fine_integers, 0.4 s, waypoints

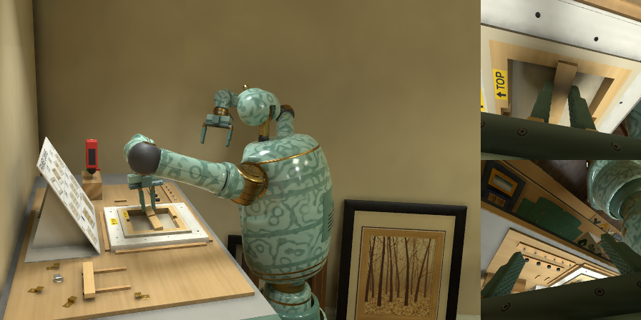R 451 -332 1082, 0 39 -92, -100 0 0, 110. L 461 209 938, -17 3 -98, -75 -65 11, 23. Base. Camera -301 1479 1450, 32 -92 -22, -94 -34 5
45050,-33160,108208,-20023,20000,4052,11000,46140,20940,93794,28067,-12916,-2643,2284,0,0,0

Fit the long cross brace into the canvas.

45097,-33133,108226,-20023,20001,4058,11000,46140,20940,93594,28258,-13357,-2349,48,37,14,-2
